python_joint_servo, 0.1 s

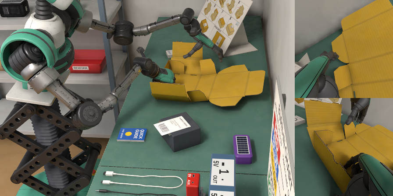R joints 48 12 -55 96 30 -66 44, 494 126 17, -13 32 -94, 92 39 1, 50, tips 16 1 125, 15 88 126, 6 44 73, -10 41 65, -21 39 59. L joints 64 22 -29 70 28 -90 27, 663 233 85, -21 -6 -98, -96 -18 21, 96, tips 15 36 106, 21 -130 107, 4 -131 108, -13 -131 104, -30 -123 86. Torso joints 202. Base. Camera 708 -1508 982, -15 84 -53, 99 13 -8
right.servo_j([0.838, 0.204, -0.965, 1.676, 0.526, -1.158, 0.766])
right.gripper.move(0.050)
right.move_thumb(0.016, 0.001, 0.125)
right.move_index(0.015, 0.088, 0.126)
right.move_middle(0.006, 0.044, 0.073)
right.move_ring(-0.010, 0.041, 0.065)
right.move_little(-0.021, 0.039, 0.059)
left.servo_j([1.118, 0.386, -0.499, 1.214, 0.491, -1.568, 0.469])
left.gripper.move(0.096)
left.move_thumb(0.015, 0.036, 0.106)
left.move_index(0.021, -0.130, 0.107)
left.move_middle(0.004, -0.131, 0.108)
left.move_ring(-0.013, -0.131, 0.104)
left.move_little(-0.030, -0.123, 0.086)
torso.move(0.202)
base.move(0.000, 0.000, 0.000)

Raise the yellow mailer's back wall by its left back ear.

right.servo_j([0.836, 0.201, -0.965, 1.646, 0.547, -1.149, 0.749])
right.gripper.move(0.051)
right.move_thumb(0.015, 0.002, 0.125)
right.move_index(0.015, 0.092, 0.125)
left.servo_j([1.080, 0.393, -0.499, 1.210, 0.491, -1.530, 0.456])
left.move_thumb(0.015, 0.036, 0.107)
left.move_index(0.021, -0.130, 0.108)
left.move_middle(0.004, -0.130, 0.108)
left.move_little(-0.030, -0.124, 0.083)
